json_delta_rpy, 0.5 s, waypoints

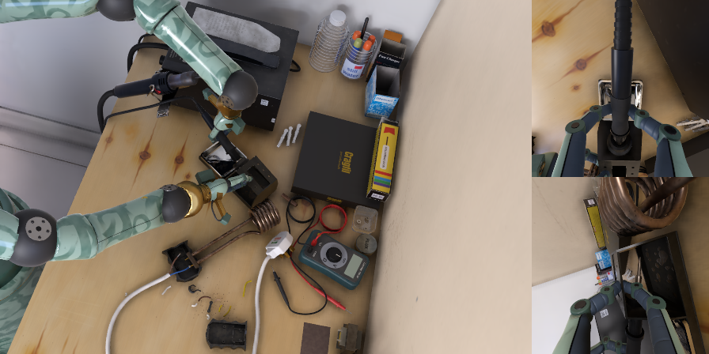R 576 157 63, 69 66 -29, -34 -7 -94, 0, tips 0 -3 95, 0 3 96. L 504 230 78, -12 6 -99, 58 81 -2, 10, tips 0 11 95, 0 -10 96. Camera 594 -419 1104, 1 50 -87, 97 22 14

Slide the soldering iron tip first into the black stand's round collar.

{"right": {"position": {"x": -0.2, "y": -0.8, "z": -0.1}, "rotation": {"roll": 0.0, "pitch": 0.0, "yaw": 0.8}, "thumb": {"thumb_x": 0.0, "thumb_y": 23.3, "thumb_z": -17.4}, "index": {"index_x": 0.0, "index_y": -34.8, "index_z": -43.0}}, "left": {"position": {"x": -0.2, "y": -1.9, "z": 1.9}, "grip": 0.00, "thumb": {"thumb_x": 0.0, "thumb_y": -26.2, "thumb_z": -17.3}, "index": {"index_x": 0.0, "index_y": 36.9, "index_z": -35.9}}}
